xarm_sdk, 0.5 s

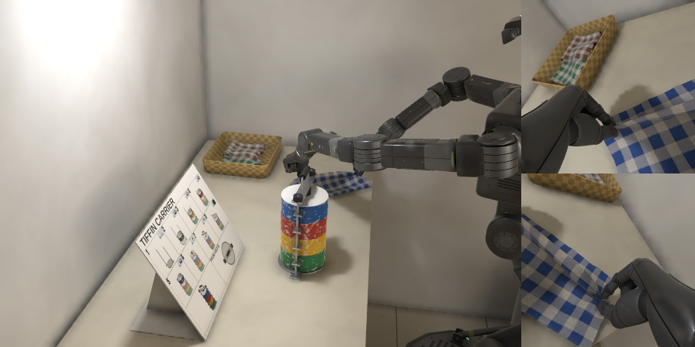R 557 -142 38, 4 10 -99, 93 -38 0, 0, tips 16 39 123, 20 53 124, 6 45 63, -11 43 56, -22 42 51. L 693 53 53, -5 -10 -99, -93 38 0, 0, tips 15 -41 126, 17 -52 126, 6 -45 62, -11 -43 56, -22 -42 51. Base. Camera -251 1588 954, 53 -72 -44, -81 -59 0
right.set_servo_cartesian([556.5, -142.2, 38.0, -179.8, -6.3, 67.8])
right.set_gripper_position(0)
right.move_thumb(16.1, 39.0, 123.0)
right.move_index(19.8, 53.2, 124.2)
right.move_middle(6.5, 44.8, 62.6)
right.move_ring(-10.5, 42.8, 56.2)
right.move_little(-22.0, 42.0, 51.3)
left.set_servo_cartesian([692.9, 52.6, 52.5, 179.8, -6.4, -112.2])
left.set_gripper_position(0)
left.move_thumb(14.7, -40.7, 125.9)
left.move_index(16.8, -52.2, 125.9)
left.move_middle(6.4, -45.2, 62.3)
left.move_ring(-10.5, -43.0, 55.7)
left.move_little(-22.0, -41.8, 50.9)
base.move(0.0, 0.0, 0.0)

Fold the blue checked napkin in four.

right.set_servo_cartesian([556.7, -141.6, 36.8, -179.7, -6.3, 67.3])
right.move_thumb(17.2, 55.5, 116.4)
right.move_index(19.3, 37.3, 116.8)
right.move_middle(6.4, 44.9, 62.6)
right.move_ring(-10.7, 43.1, 56.0)
right.move_little(-21.8, 41.8, 51.8)
left.set_servo_cartesian([693.5, 51.9, 50.4, 179.8, -6.3, -112.1])
left.move_thumb(17.4, -68.0, 114.8)
left.move_index(21.1, -26.9, 114.1)
left.move_middle(6.4, -45.2, 62.7)
left.move_ring(-10.3, -42.7, 55.8)
left.move_little(-21.5, -41.4, 51.2)
base.move(0.1, 0.0, 0.0)
